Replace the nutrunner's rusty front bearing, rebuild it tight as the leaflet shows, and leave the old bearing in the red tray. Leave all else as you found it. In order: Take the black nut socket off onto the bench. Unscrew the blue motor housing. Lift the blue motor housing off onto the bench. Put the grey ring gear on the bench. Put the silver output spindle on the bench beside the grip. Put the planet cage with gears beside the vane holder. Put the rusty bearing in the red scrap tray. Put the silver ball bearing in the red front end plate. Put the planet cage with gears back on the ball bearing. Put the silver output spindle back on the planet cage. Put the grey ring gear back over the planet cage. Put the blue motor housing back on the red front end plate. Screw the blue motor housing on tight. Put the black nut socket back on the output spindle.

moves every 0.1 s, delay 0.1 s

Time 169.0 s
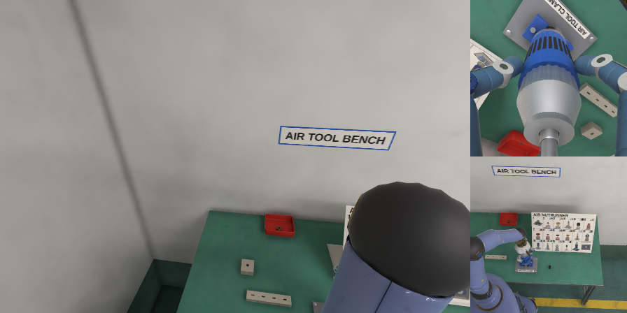C530 R581657327501600500400501496055t500464647i532518647m469518647e540540283

R500500500500542500500t500516494i479488491m519488491
R500501500500551500500t500525489i468482483m530482483
R500501500500553500500t500526489i468482483m530482483
R500500500500553500500
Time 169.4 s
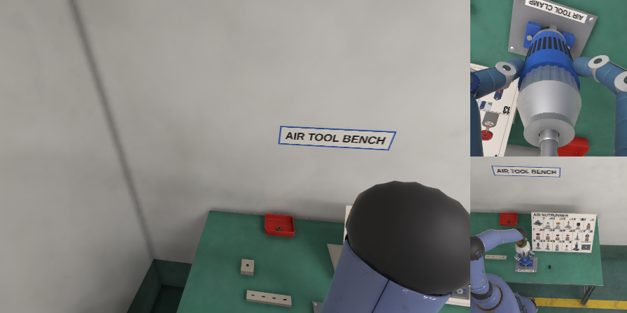C530 R581657327501600500411501545051t500466647i530517646m472516646e539540284

R499500500500553500500i469482484m529483484
R499500500500553500500
R499500500500553500500
R500500500500553500500
